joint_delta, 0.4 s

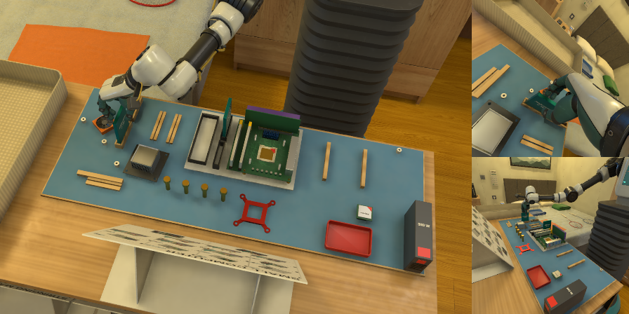R joints 45 24 41 -20 -78 77, 535 -569 104, 1 0 -100, 1 -100 0, 27, tips 15 26 124, 24 67 125, 7 68 126, -10 40 66, -22 39 60. Torso joints 454. Base. Camera 1259 -161 1113, -55 -7 -83, -20 98 5

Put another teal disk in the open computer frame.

R499500501501500500488t500506500i500494500m500493500r500500500l500500500 B500500500
